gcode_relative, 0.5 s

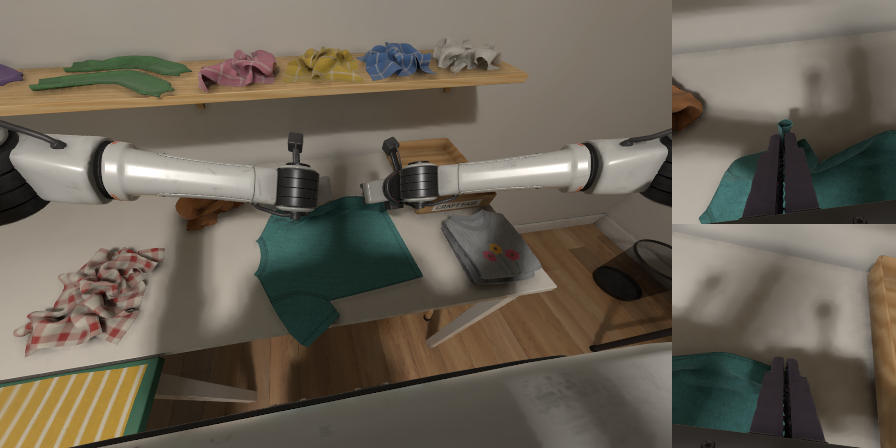R 597 -185 842, 69 5 -72, 8 -100 0, 3. L 574 21 881, 70 6 -71, 8 -100 0, 3. Base. Head -9 51. Camera 145 -12 1283, 62 -10 -78, -15 -99 0

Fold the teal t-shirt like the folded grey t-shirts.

T1 G91 G1 X-13.4 Y-1.4 Z-1.9 A0.1 B-0.9 C0.0 S0.8
T2 G91 G1 X-30.1 Y-2.2 Z-14.7 A-0.1 B-0.7 C0.1 S0.8
